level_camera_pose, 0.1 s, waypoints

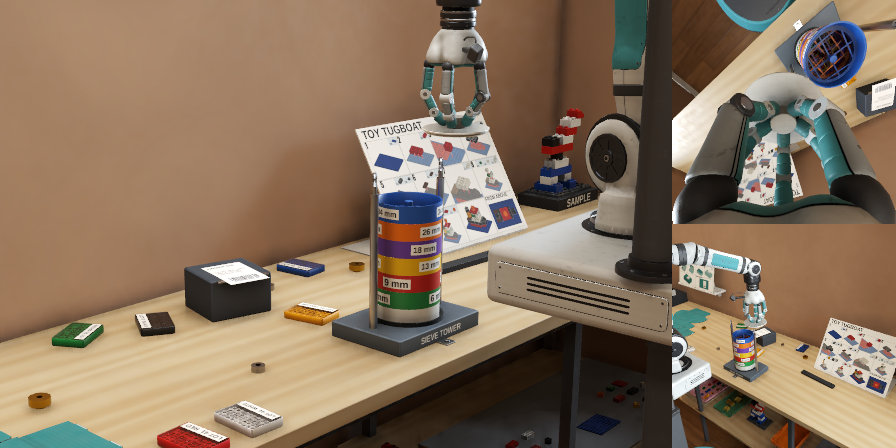R 203 290 1866, 0 100 0, -73 0 68, 26, tips 0 -22 146, 19 -7 147, 12 16 147, -13 17 147, -20 -7 147. Base. Camera 646, 0 25 97, 100 0 0
R551572717500600500427500568026t500500500i500500500m500500500r500500500l500500500 B500500500

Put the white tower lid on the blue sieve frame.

R541571708500600500427500568011t500509495i482506490m490487492r511486491l516505491 B501500500
